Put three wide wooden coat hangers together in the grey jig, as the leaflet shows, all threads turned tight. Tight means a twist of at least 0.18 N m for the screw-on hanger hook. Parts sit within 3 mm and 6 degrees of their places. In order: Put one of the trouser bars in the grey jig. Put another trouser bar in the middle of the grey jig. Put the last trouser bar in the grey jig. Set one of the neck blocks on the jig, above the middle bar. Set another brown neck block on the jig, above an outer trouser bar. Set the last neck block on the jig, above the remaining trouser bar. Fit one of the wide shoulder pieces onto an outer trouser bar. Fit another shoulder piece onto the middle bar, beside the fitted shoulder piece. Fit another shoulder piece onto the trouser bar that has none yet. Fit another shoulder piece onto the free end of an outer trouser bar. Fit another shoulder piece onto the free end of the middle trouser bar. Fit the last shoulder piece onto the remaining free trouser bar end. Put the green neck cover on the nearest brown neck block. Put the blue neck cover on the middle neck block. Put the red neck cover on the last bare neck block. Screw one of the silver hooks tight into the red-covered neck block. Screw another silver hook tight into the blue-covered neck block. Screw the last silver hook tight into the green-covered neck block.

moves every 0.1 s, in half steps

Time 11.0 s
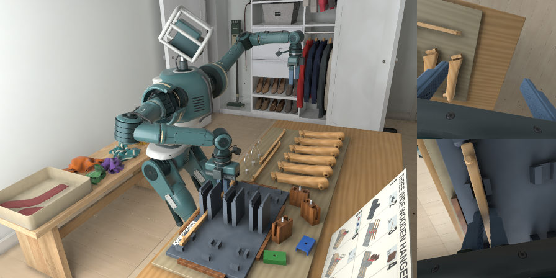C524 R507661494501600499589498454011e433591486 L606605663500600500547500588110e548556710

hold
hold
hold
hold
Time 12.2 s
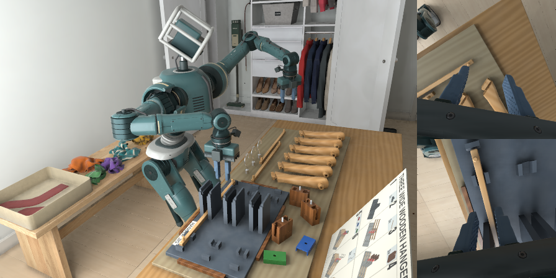C524 R506644494501600498589498454026e431588486 L596625648502598519594492532053e555555699

L465570449517576507500
L465570449518574506500e539514444
L466570448516574505500e542526444
L471566451514568505500e536522442
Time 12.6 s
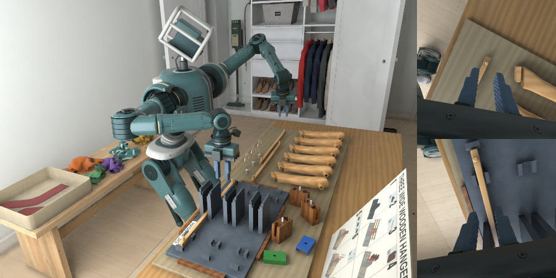C524 R506644494501600498589498454026e432588486 L588641637511595529597496475024e563558687

L481552469509546504500
L489538484504522501500
L496520495
L498506499500502500500
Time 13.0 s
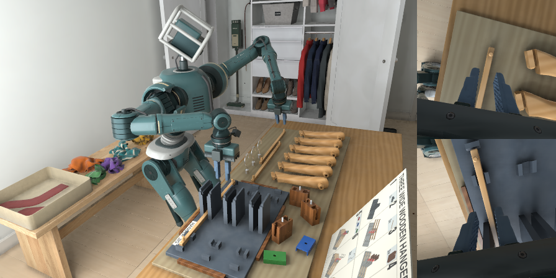C524 R506644494501600498589498454026e432588486 L585649632516594530589500454024e567560680

hold
hold
L497510490491498506500
L494526478479500512500
L487544463464500518500
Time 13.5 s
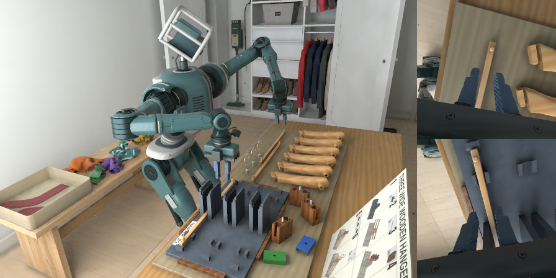C524 R506644494501600498589498454026e432588486 L585652630512596523589500454024e568562682

L483554455455500524500
L486554465466500519500
L493550482481500509500
L498540493
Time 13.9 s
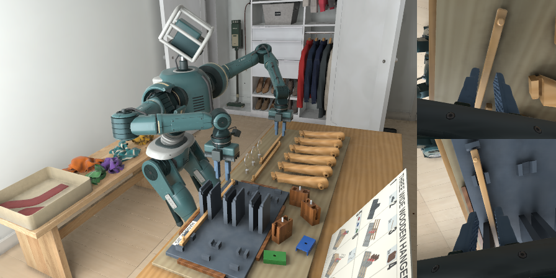C524 R506644494501600498589498454026e431588486 L582663623500600500589500454024e570571687

L498528499497500500476
hold
L500504500
hold
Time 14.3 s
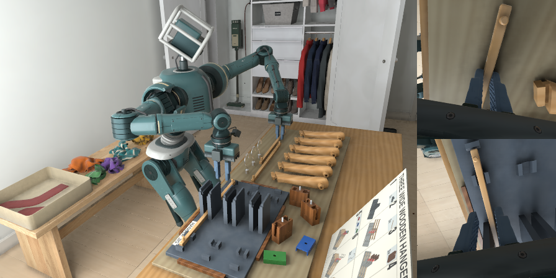C524 R506644494501600498589498454026e432588486 L582667623500600499589500454011e571573687

hold
hold
R500488500 L500486500
R500470500 L500468500
R500448500 L500440500
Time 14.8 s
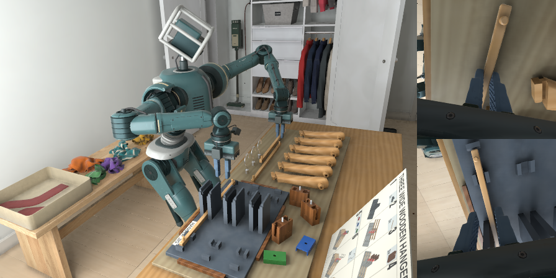C524 R506641494501600498589498454026e431587487 L582664623500600499589499454011e570571688

R500436500 L500418500
R500444500 L500408500e479472522
R500462500e504482501 L500406500e479474519
R500482500 L500408500e479474515
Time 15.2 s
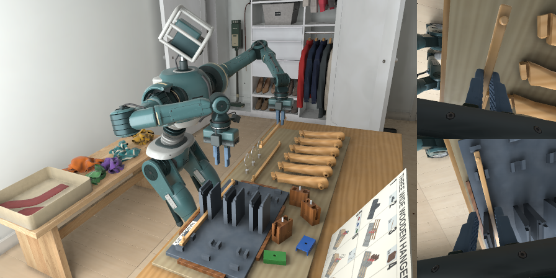C524 R506631494501600498589498454026e432584487 L582647623500600499589499454011e565565692

R500494500 L500412500e482476511
L500432500
L500458500
L500480500
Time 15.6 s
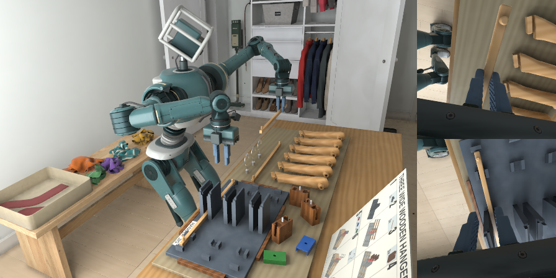C524 R506629494501600498589498454026e432584487 L582631623500600499589499454011e562561695

hold
hold
hold
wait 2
B500496497
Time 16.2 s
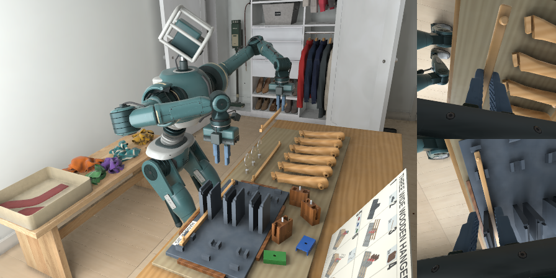C524 R506629494501600498589498454026e432584487 L582629623500600499589499454011e562561694

B500489493
B501481488
B501475484
B501471480
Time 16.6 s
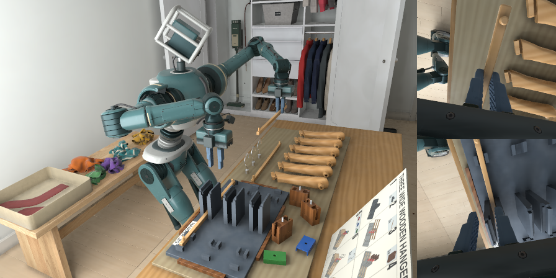C524 R499629487501600498587498451026e425584482 L579629612500600499587499451011e561561685

B501468478
B501467478
B501468479
B501471480
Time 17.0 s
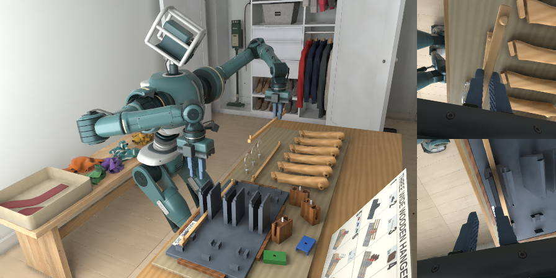C524 R484629472501600498584498445026e409584472 L572629592500600499584499445011e559561666

B501476483
B501482488
B501490493
B501496497
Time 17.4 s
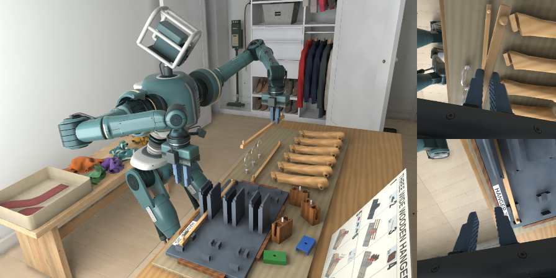C524 R475629463501600499581498442026e400584467 L567629580500600499582499442011e557561654

B501495496
B502488492
B504480487
B505474483
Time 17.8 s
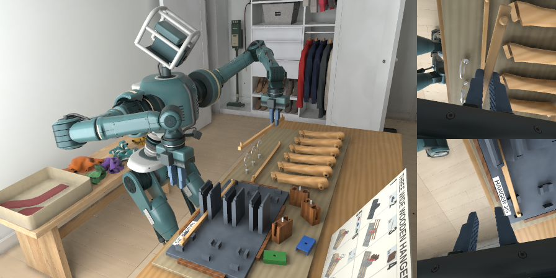C524 R470629459501600498580498440026e395584463 L565629574500600499580499440011e557561648

B505470479
B505468478
B506467478
B506469479
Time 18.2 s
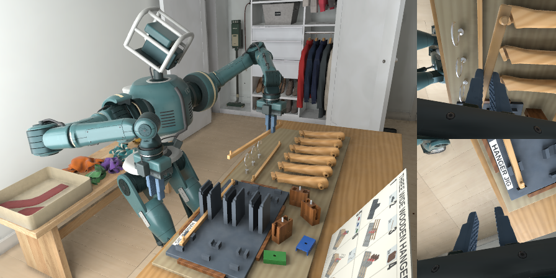C524 R457629447501600498577498436026e381584455 L559629557500600499577499436011e554561628

B505472481
B504478485
B503485489
B502492494
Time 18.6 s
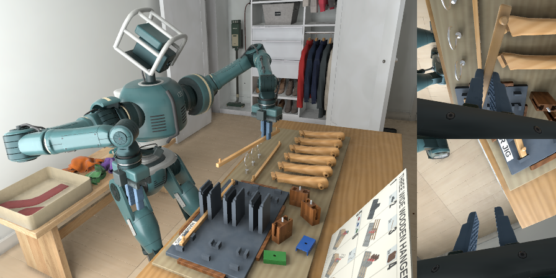C524 R444629436501600498573498432026e370584449 L551629539500600499573499432011e551561614

B501496497
B502493495
B505485490
B507477485
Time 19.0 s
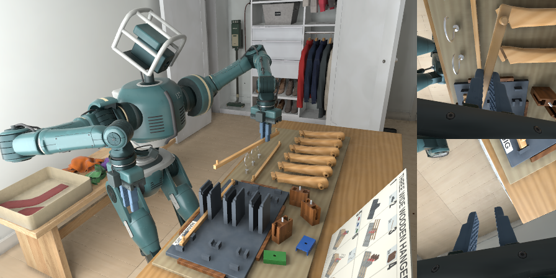C524 R440629433500600498572498430026e367584447 L549629535500600499572499430011e550561609

B509472481
B510468478
B510467477
B510468478
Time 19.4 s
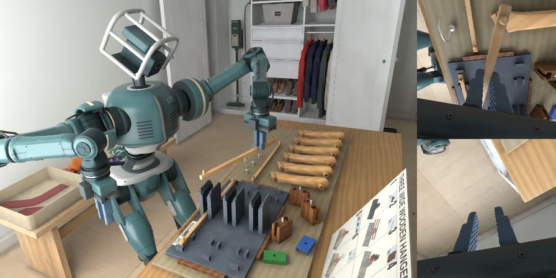C524 R425629420500600498567498426026e353584439 L541629515500600499567499426011e547561589

B509471480
B508475483
B506481488
B504489493
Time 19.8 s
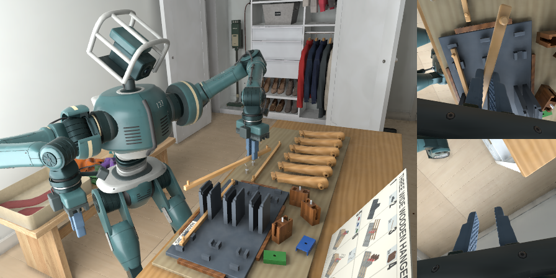C524 R412629411501600498563498423026e341584433 L532629499500600499563500423011e542561573

hold
hold
hold
hold
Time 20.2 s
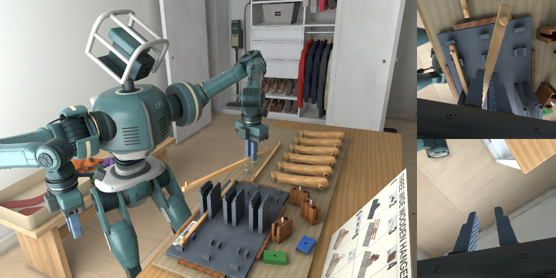C524 R412629410500600498563498422026e340584433 L532629498500600499563499422011e542561572

hold
L494502491500492500500
L490502480500482500500
L485504467500472500500
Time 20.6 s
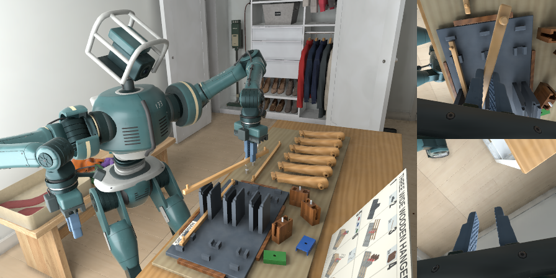C524 R412629410500600498563498422026e340584433 L531630496500600499568499427011e542560569

L481506459500464500500
L476510452500458500500
L476514452500458500500
L485518469499474502500
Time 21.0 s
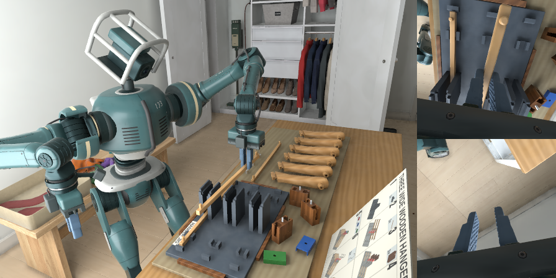C524 R412629410500600498563498422026e340584433 L526632486500600500586500449011e539556557

L496520489499490502500
L498514499
hold
hold
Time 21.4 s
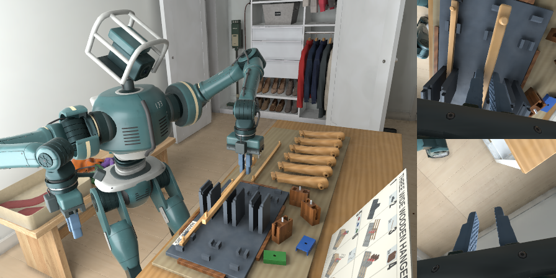C524 R412629410500600498563498422026e340584433 L525635485500600499588500453011e539557555

L500500500
hold
L502510501
L503522502
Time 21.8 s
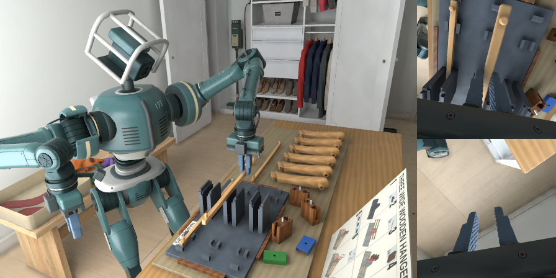C524 R411629410500600498563498422026e340584433 L526636485500600499588500453011e539557555

L503544502
L502562501497498500500
L500578500
L498582499500500500500
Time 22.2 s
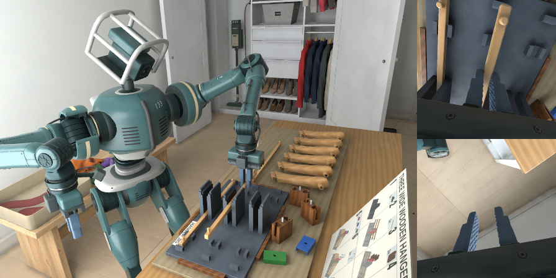C524 R412629410500600498563498422026e340584433 L526650485499600499589500454011e541561552

L498572499
L500554500
L500538500
L500526500
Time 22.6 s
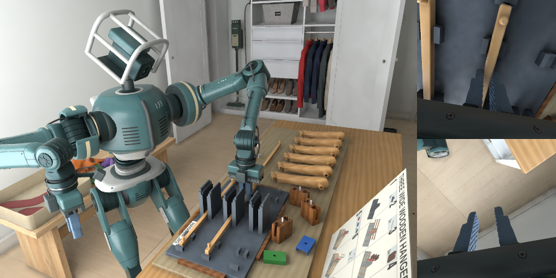C524 R412629410500600498563498422026e340584433 L526661485500600499589500454011e542566547

hold
L500502500
hold
hold
L500500500500500500515
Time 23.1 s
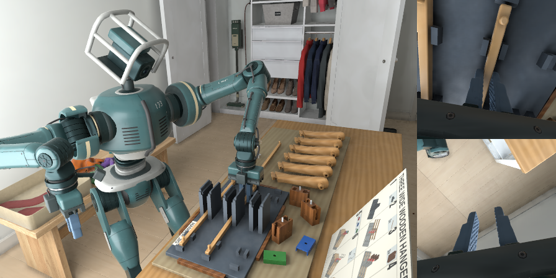C524 R412629410500600498563498422026e340584433 L526662485500600499589500454012e542567547

hold
hold
hold
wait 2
L500486500
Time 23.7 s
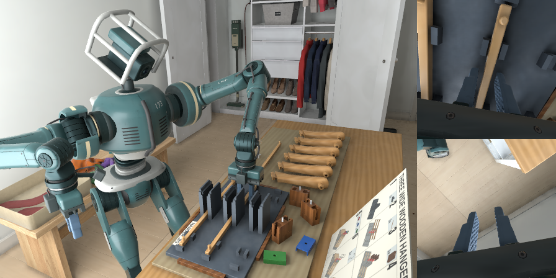C524 R412629410500600498563498422026e340584433 L526662485500600499589500454026e542567547

L502470501
L502454507
L507448518
L520460547504500498500e507490558
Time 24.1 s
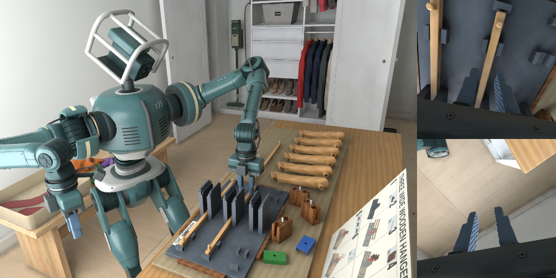C524 R412629410500600498563498422026e340584433 L526654487500600499589500454026e542563552

L535478578508500496500
L545490600509500494500
L548494610509500494500
L549496613511500496500
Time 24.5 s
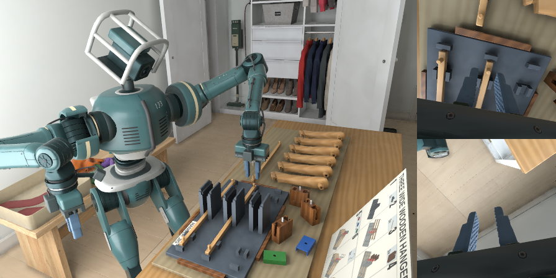C524 R412629410500600498563498422026e340584433 L534650503503600504589499454026e544564572

L549496613511500496500
L550496614511500496500
L549496613512500494500
L546496606512500494500e482584606
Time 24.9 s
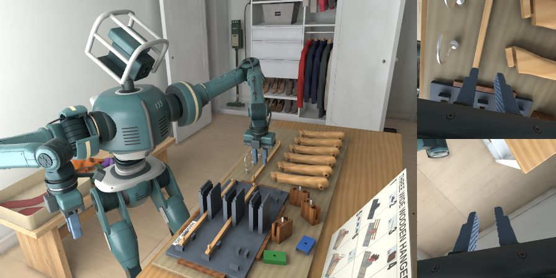C524 R412629410500600498563498422026e340584433 L545649531506599511589500454026e541573597

L545496598511500496500e478618598
L542498591511502496500e469650582
L539498586509502494500e463660557
L537498584509500494500e458622541
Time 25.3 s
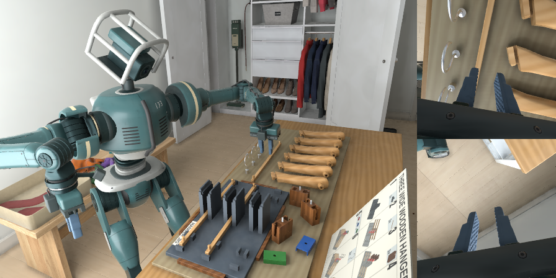C524 R412629410500600498563498422026e340584433 L554648550509598516588499452026e535604614

L539500596511498496500e453570537
L544496602512500494500e451532543
L548496607512500494500e449508549
L550496611512500494500e451502543
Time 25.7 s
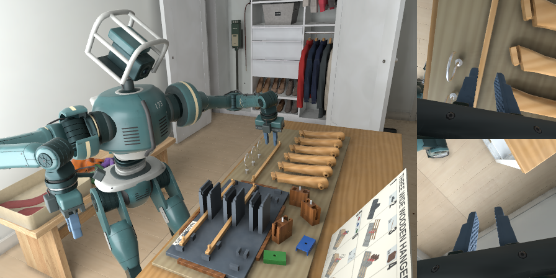C524 R411629410500600498563498422026e340584433 L562648571512597523588500453026e524615624

L549494608512500494500e454508536
L546494603511500496500e462510524
L533502577508500496500
L519512541505500496500
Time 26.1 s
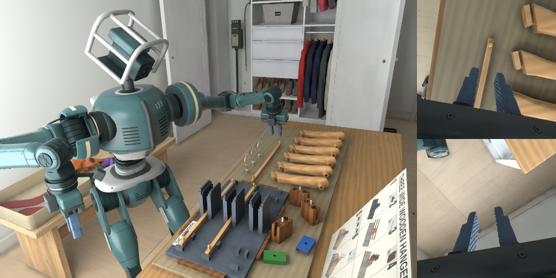C524 R412629410500600498563498422026e340584433 L571648592515595529588500453026e515617630

L510512517
hold
L502502501
hold
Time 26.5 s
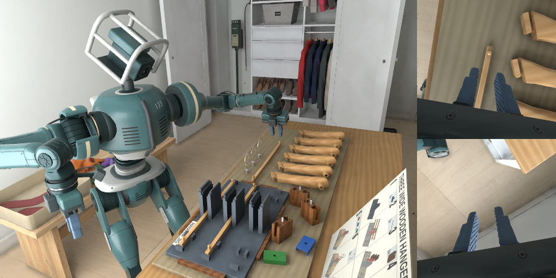C524 R412629410500600498563498422026e340584433 L572649594516594530588500453026e514618630

hold
L498508493495500504500
L493520482484498508500
L485538469471498516500
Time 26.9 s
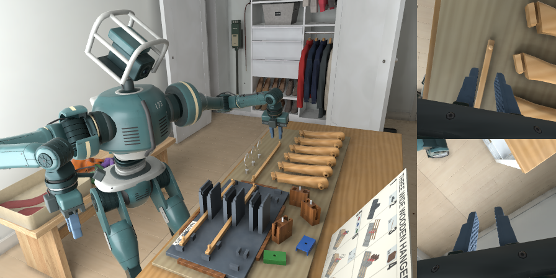C524 R412629410500600498563498422026e340584433 L571652592512597523589500454026e514618630

L479552457458500524500
L483556463463500520500
L491550478477498511500
L496540492
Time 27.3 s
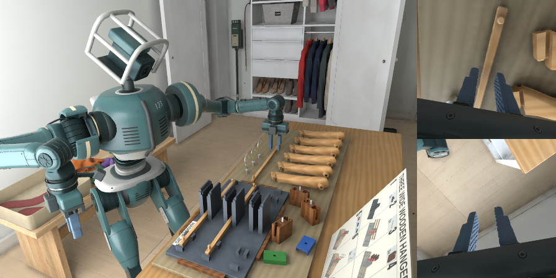C524 R412629410500600498563498422026e340584433 L568662585500600501589500454026e511624630

L498530499497500500474
L500518500
L500508500
hold
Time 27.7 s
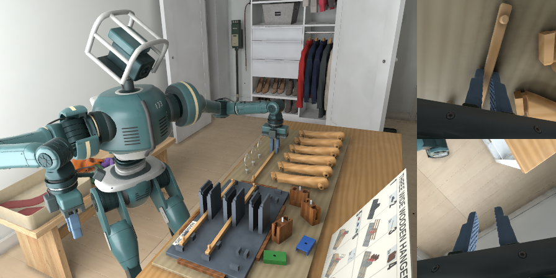C524 R411629410500600498563498422026e340584433 L568667585500600500589500454011e510625630

hold
hold
L500484500
L498466496
L495450479
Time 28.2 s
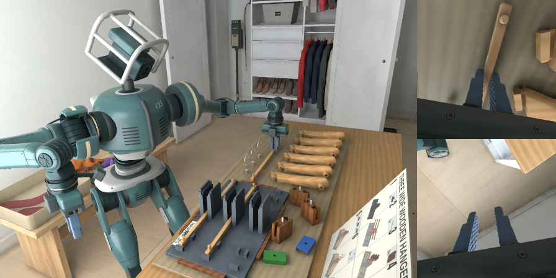C524 R412629410500600498563498422026e340584433 L568663585500600500589500454011e510625630

L492440460
L485432432
L479428410e561450475
L476428401
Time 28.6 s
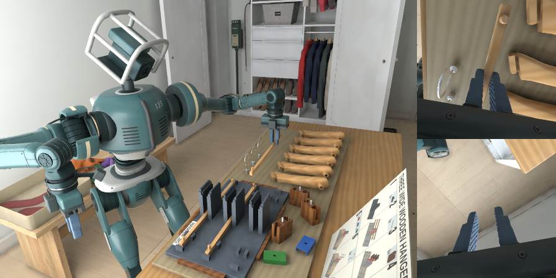C524 R412629410500600498563498422026e340584433 L565649571501600500589500454011e520618626

L478430399
L477434396
L475442389
L474458387
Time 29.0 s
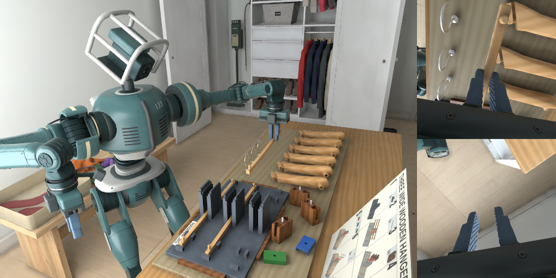C524 R412629410500600498563498422026e340584433 L560635548500600501589500454011e534601615

L475472389
L479486407
L484494421
L481500414
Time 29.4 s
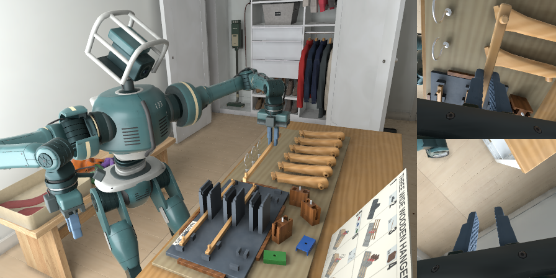C524 R412629410500600498563498422026e340584433 L556631528500600501589500454011e542582601

L479500397e522442409
L477500383e520448393
L474502377e511450381
L473502375e495446375
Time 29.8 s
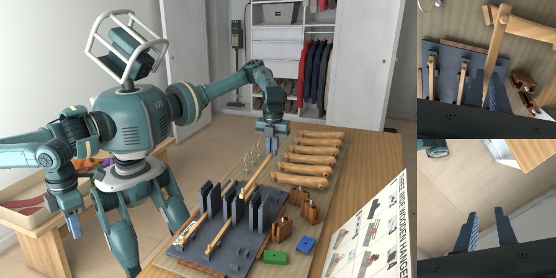C524 R412629410500600498563498422026e340584433 L551631508500600501589500454011e546570579

L473500375e487456376
L475498379
L478502392
L485514429
